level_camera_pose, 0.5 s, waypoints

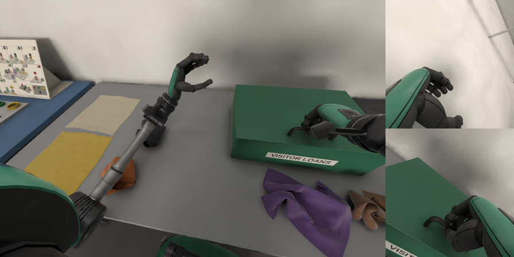R 313 328 272, 5 96 28, 18 -28 94, 0, tips 16 44 121, 23 54 123, 4 54 123, -13 57 121, -27 59 109. L 30 209 421, 98 -21 1, 16 73 -66, 52, tips 15 -13 124, 21 -80 125, 4 -80 125, -12 -80 121, -28 -83 109. Base. Head 19 40. Camera 480, -3 74 67, 100 5 0
R578582318505596528518472594000t500500500i500500500m500500500r500500500l500500500 L508552355598479501516573434052t500500500i500500500m500500500r500500500l500500500 B500500500 E500500

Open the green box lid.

R578580318505596527518472594000t503528485i497485493m500496498r500497499l500498500 L507552355598479501516573434052t500499500l500501500
